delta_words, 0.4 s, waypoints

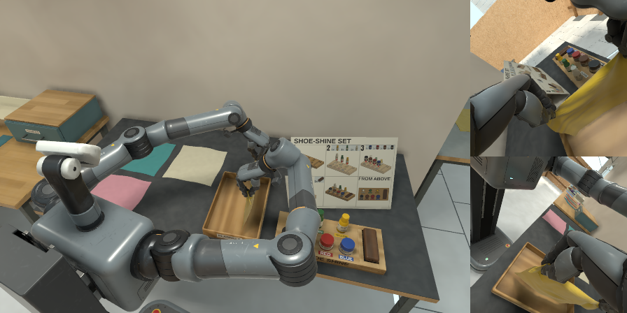R 17 768 687, -2 100 1, -97 -2 26, 0, tips 17 37 124, 24 50 125, 6 47 123, -14 42 56. L 68 772 872, 1 100 -1, -96 2 27, 0, tips 16 -37 123, 24 -47 124, 6 -43 123, -14 -43 56. Base. Camera 994, -2 66 75, 100 3 0

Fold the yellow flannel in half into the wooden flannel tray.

R right 21 down 7 near 3 tipaway 0 open 1t504533484i499481491m500488493r500500500 L right 19 down 3 near 3 tipaway 0t505469485i499517492m500511493r500501500 B500500500
